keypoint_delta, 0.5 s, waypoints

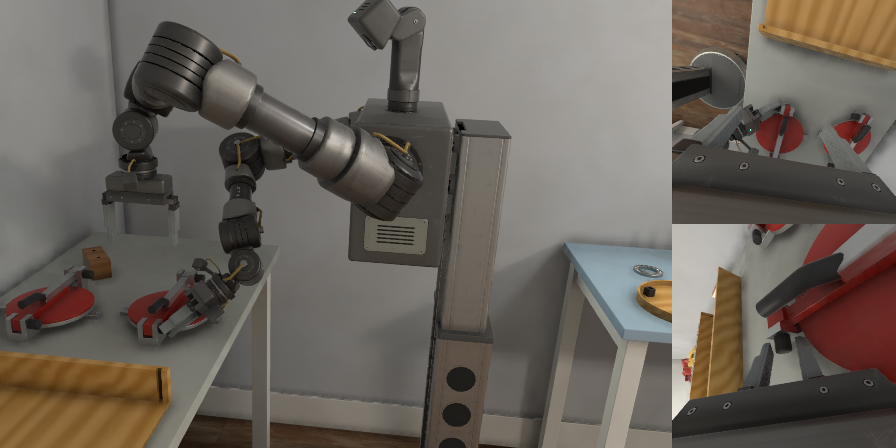R -331 651 1163, -75 56 -36, 8 61 79, 32. L -351 416 1092, -1 100 0, -99 -1 11, 110. Base. Camera 688, 1 33 95, 100 -4 0

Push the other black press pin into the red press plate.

R513489506500501500501501500 L500500500500500500500500501 B500500501
